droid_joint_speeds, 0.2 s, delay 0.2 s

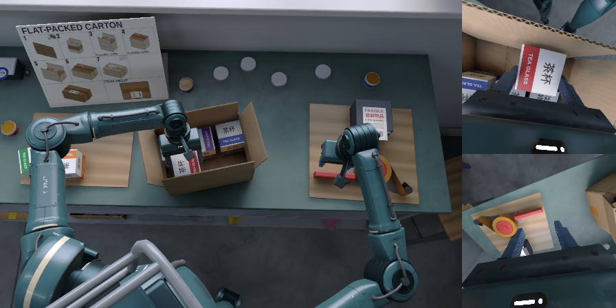R joints 80 43 -70 80 80 -100 21, 544 -274 258, 1 1 -100, -24 97 1, 60. L joints 83 36 -99 90 105 -79 84, 433 131 145, -30 -17 -94, -55 84 2, 79. Torso joints 490. Base. Camera 171 -113 1265, 28 11 -95, 35 -94 0

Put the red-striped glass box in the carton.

[0.00, 0.00, 0.00, 0.01, 0.00, 0.00, 0.00, 0.45, -0.21, -0.07, -0.04, -0.16, -0.12, 0.14, -0.14, 0.31, 0.000, 0.000, 0.000, 0.00]
